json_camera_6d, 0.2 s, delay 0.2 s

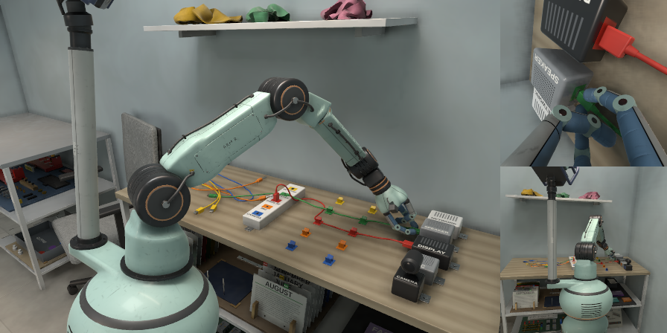R 490 184 1070, 63 78 2, -50 39 77, 22, tips 0 29 101, 10 2 146, -17 6 148. Base. Camera 622, -3 -93 -37
{"arm": {"position": [0.490, 0.184, 1.070], "rotation": [-0.592, 0.500, -0.632, -0.501, 0.386, 0.775], "gripper": 0.022, "thumb": [0.000, 0.029, 0.101], "index": [0.010, 0.002, 0.146], "middle": [-0.017, 0.006, 0.148]}, "base": [0.000, 0.000, 0.000]}

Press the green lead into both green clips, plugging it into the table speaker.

{"arm": {"position": [0.494, 0.187, 1.066], "rotation": [-0.545, 0.514, -0.663, -0.529, 0.403, 0.747], "gripper": 0.007, "thumb": [0.000, 0.029, 0.101], "index": [-0.006, 0.000, 0.137], "middle": [0.001, 0.000, 0.140]}, "base": [0.000, 0.000, 0.000]}
